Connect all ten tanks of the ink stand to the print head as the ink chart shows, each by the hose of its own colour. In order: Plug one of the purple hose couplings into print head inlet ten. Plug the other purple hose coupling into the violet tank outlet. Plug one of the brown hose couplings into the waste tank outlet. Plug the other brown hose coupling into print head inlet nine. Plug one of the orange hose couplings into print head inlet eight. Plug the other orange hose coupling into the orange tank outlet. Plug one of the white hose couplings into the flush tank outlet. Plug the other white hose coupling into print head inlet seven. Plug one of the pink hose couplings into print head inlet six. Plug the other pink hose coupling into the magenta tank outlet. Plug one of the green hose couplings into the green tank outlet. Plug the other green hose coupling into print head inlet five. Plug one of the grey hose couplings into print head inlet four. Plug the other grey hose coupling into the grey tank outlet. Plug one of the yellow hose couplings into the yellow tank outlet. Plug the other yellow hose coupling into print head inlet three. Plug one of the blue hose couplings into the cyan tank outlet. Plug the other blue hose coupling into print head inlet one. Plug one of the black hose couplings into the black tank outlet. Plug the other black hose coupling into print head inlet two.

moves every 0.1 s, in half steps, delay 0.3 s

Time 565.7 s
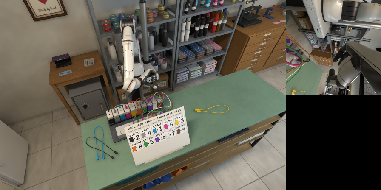C547 R520709478585552512491492599016t524540655i525593656m509561605r486557594l470555585e471617524

B500572500
B500571501
B500569501
B501565500
B501563500
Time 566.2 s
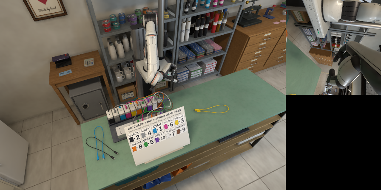C547 R558709492585552512491492599016t524540655i525593656m509561605r486557594l470555585e509617538

B500560500
B500557500
B500552501
B500548501
B500544500
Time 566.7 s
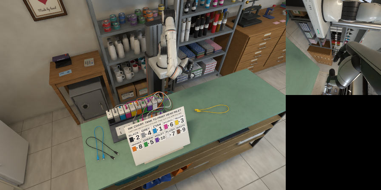C547 R591709505585552512491492599016t524540655i525593656m509561605r486557594l470555585e542617551

B500540500
B500535500
B500528500
B500523500
B500518500
